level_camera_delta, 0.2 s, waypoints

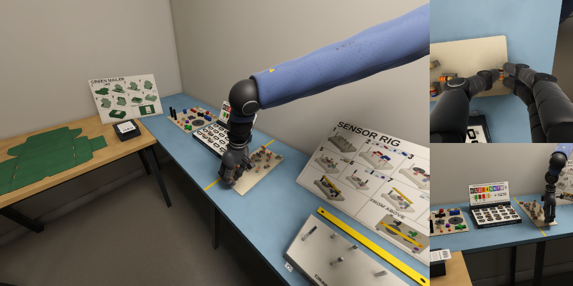R 76 497 386, 0 100 -1, -86 0 -52, 4, tips 0 -14 176, 15 12 178, -15 13 178. Camera 541, 0 62 78, 100 0 0

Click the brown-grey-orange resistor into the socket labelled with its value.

R500476518500499499496t500522488i500481492m500483491
